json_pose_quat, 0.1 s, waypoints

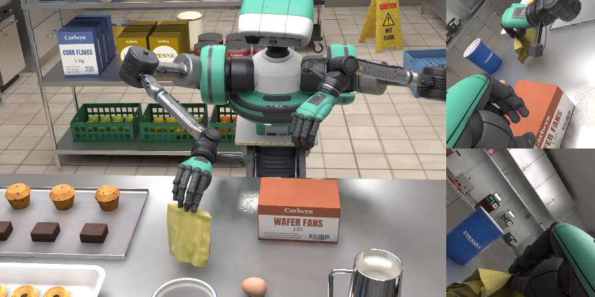R 687 -196 155, 73 -23 -65, 68 12 72, 0, tips 14 37 125, 21 50 126, 4 49 125, -13 47 121, -28 49 109. L 448 67 200, 10 -10 -99, -73 67 -14, 20, tips 15 -29 124, 21 -64 125, 4 -65 126, -13 -64 122, -27 -67 109. Camera 1702 -12 872, -87 -9 -48, -8 100 -4
{"right": {"position": [0.687, -0.196, 0.155], "rotation": [0.375, 0.635, 0.648, 0.190], "gripper": 0.000, "thumb": [0.014, 0.037, 0.125], "index": [0.021, 0.050, 0.126], "middle": [0.004, 0.049, 0.125], "ring": [-0.013, 0.047, 0.121], "little": [-0.028, 0.049, 0.109]}, "left": {"position": [0.448, 0.067, 0.200], "rotation": [0.027, -0.401, 0.913, -0.066], "gripper": 0.020, "thumb": [0.015, -0.029, 0.124], "index": [0.021, -0.064, 0.125], "middle": [0.004, -0.065, 0.126], "ring": [-0.013, -0.064, 0.122], "little": [-0.027, -0.067, 0.109]}}

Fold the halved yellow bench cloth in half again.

{"right": {"rotation": [0.372, 0.635, 0.650, 0.188], "thumb": [0.016, 0.052, 0.120], "index": [0.020, 0.044, 0.123], "middle": [0.004, 0.048, 0.124]}, "left": {"rotation": [0.029, -0.406, 0.911, -0.068], "thumb": [0.015, -0.029, 0.125], "little": [-0.028, -0.067, 0.109]}}
